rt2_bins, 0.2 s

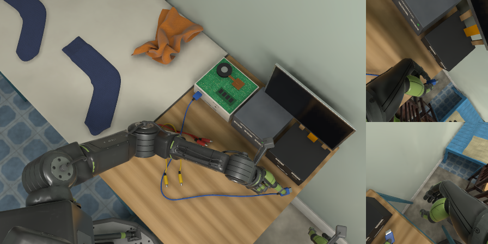R 693 -2 112, 6 63 -78, 73 -56 -39, 26, tips 15 26 124, 21 67 125, 4 67 126, -12 68 122, -28 70 109. L 630 143 78, 68 -58 -45, 6 -58 82, 0, tips 17 -37 124, 17 -58 126, 7 -45 63, -10 -43 56, -22 -42 51. Base. Camera 301 -54 1294, 6 35 -93, 98 -17 0

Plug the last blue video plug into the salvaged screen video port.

0 128 128 128 128 128 128 186 128 128 128 128 128 128 128 128 128 128 128 128 128 128 128 130 129 127 105 127 146 255 128 128 128 128 128 128 128 128 128 128 128 128 128 128 128 128 128 128
